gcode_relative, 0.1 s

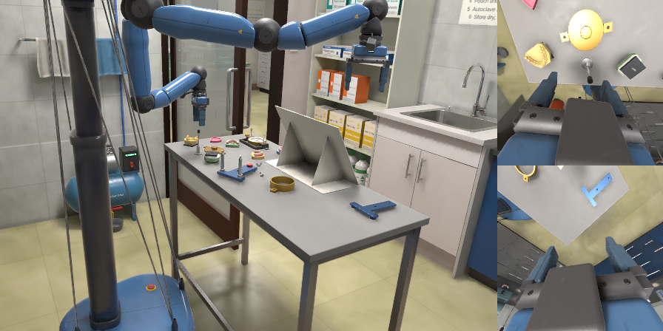R 707 -447 452, 0 0 -100, 94 -35 0, 94. L 357 364 157, 1 0 -100, 9 -100 0, 84. Base. Camera -28 -1563 648, 30 89 -34, 95 -30 4

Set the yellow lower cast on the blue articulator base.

T2 G91 G1 X-2.3 Y26.2 Z-10.7 A-0.1 B0.1 C8.6 S83.5
